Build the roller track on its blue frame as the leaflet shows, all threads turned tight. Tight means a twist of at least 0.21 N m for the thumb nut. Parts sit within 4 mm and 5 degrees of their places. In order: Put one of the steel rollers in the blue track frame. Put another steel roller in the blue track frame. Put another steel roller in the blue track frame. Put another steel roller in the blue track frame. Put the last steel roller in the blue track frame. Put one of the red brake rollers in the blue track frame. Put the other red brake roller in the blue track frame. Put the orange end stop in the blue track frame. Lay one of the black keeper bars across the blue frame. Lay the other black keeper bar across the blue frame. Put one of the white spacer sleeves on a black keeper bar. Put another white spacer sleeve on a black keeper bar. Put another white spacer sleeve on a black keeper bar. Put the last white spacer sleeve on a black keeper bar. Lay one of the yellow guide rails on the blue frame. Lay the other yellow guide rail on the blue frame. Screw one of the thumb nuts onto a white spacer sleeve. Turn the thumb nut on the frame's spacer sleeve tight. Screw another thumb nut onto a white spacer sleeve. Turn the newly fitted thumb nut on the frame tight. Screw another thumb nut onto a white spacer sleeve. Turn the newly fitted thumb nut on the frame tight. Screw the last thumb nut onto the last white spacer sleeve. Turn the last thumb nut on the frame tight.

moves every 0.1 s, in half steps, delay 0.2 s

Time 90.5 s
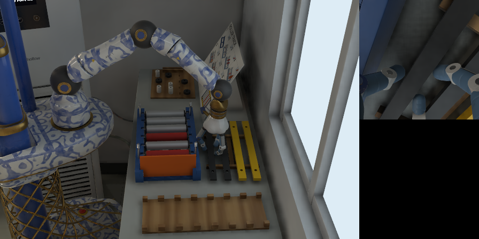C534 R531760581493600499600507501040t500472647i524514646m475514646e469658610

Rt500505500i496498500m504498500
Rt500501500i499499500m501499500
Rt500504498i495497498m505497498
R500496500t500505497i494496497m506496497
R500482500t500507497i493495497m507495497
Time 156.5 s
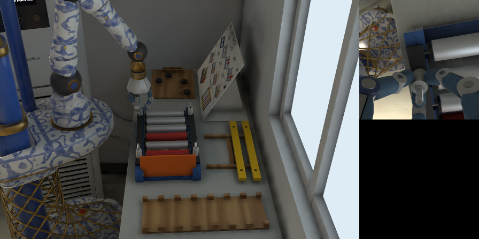C534 R461745623499600502580502440015t500485647i513508646m486508646e411619613

hold
Rt500503498i496497498m505498498
Rt500501499i498499499m502499499
Rt500499500i501500500m499500500
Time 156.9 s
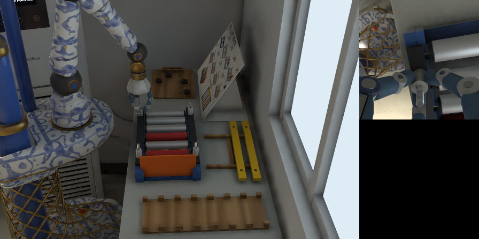C534 R461745623499600502580502440015t500485646i513508646m486508646e411619613

Rt500499500i501501500m499500500
Rt500498500i502501500m498501500
Rt500497500i502501500m498501500
Rt500494500i505503500m495503500
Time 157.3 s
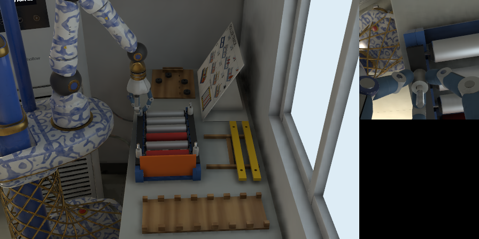C534 R461745623499600502580502440019t500483646i515509646m485509647e411619613

Rt500489500i510505500m491505500
Rt500489500i510505500m491506500
Rm493504500
hold
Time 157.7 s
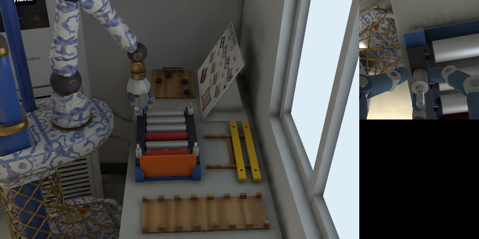C534 R461745623499600502580502440038t500473646i523513646m477513647e411619613

hold
R502496499
R502482499
R502462496
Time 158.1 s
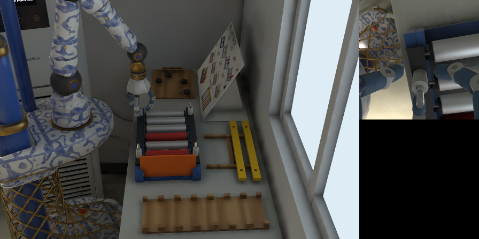C534 R461745623499600502580502440045t500470646i526515646m474515647e410619613

R512436484500496500500
R528422468500492500500
R556434452500486500500
R580458447498482501500
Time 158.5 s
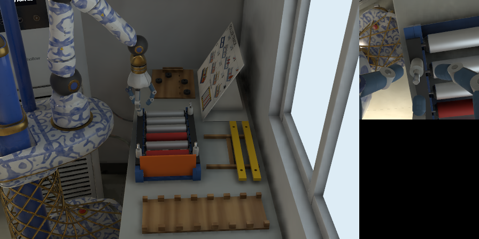C534 R463733620499600502582502442045t500470646i526515646m473515647e403618605

R600482457498480501500
R608500468499480498500
R612516478499480498500
R612526482499480498500
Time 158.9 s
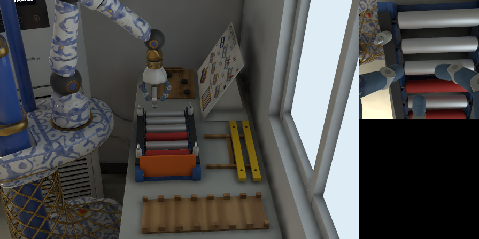C534 R482728611499600502589502454045t500470646i526515646m473515647e415620613

R612534487499478498500
R612536487501478497500
R610538488501478497500
R609540489501478497500
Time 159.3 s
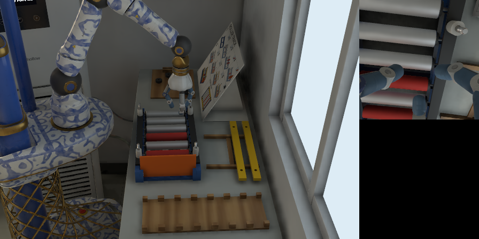C534 R509734607498600501595502470045t500470646i526515646m473515647e438630622

R610540490500480496500
R610540490500480496500
R610540488500480496500
R609540489501480497500
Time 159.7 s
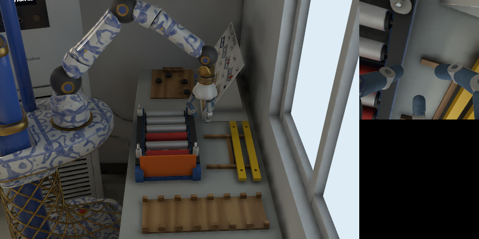C534 R528741605498600501599502483045t500470646i526515646m473515647e457644621

R602538490501482497500
R592534491500484496500
R568524494500488496500
R544516496501492497500
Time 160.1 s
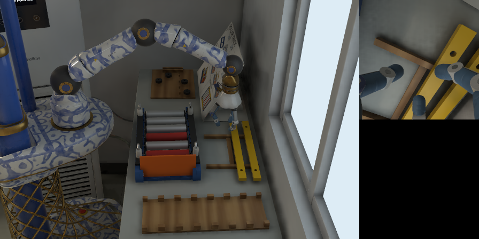C534 R551750602499600500600501498045t500470646i526515646m473515647e473665616

hold
R506502499
hold
hold
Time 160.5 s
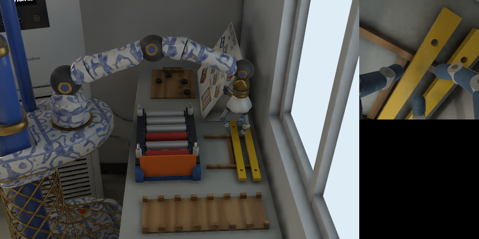C534 R555751602499600500600501500045t500470646i526515646m473515647e476673613

hold
hold
R501500502
hold
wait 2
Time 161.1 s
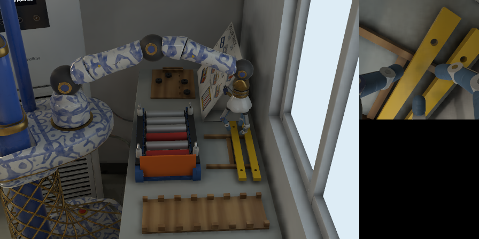C534 R555751602500600500600500500045t500470646i526515646m473515647e476673613

R500500488
R502500471
R502502443
R503504425
R502508423499498498500
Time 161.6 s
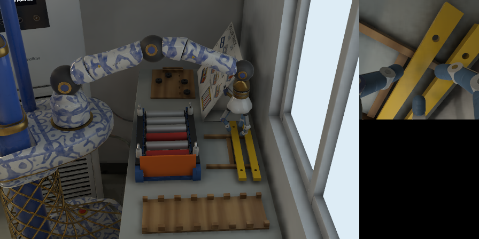C534 R556751598500600500600500500045t500470646i526515646m473515647e477674610

R502514435
R501526458
R500534477
R500532493
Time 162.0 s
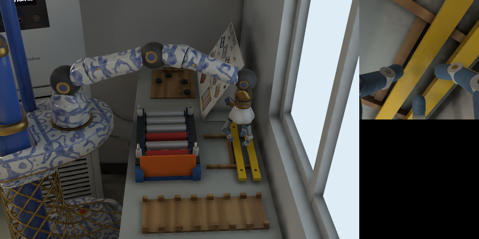C534 R556754584500600500600500501045t500470646i526515646m473515647e478677602

R499524498
R500514500
hold
hold
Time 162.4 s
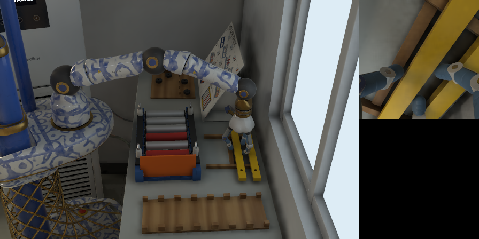C534 R556760582500600500600500501045t500470646i526515646m473515647e479680602

hold
Rt500504500i496498500m504498500
hold
Rt500504500m504498500
Rt500504500i496498500m504497500
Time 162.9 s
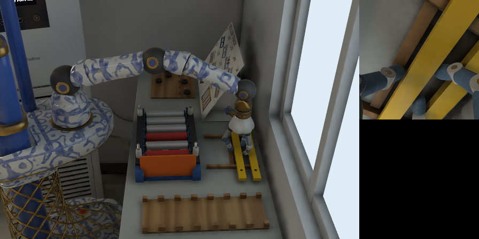C534 R556760582500600500600500501040t500472646i524514646m476514647e479680602

Rt500499500m504498500
Rt500502499i498499499m502498499
Rt500505498i496496498m506496497
Rt500507498
R498490501t500507498i496496498
R497476502m503496499
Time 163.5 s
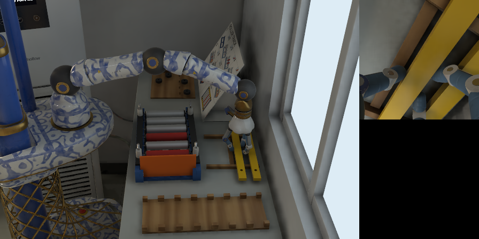C534 R556760582500600500600500501033t500474646i520513646m480512646e479680602

R480456502m502496499
R452440504i496497498m504496498e469412530
R429430508500498500500
R418428510
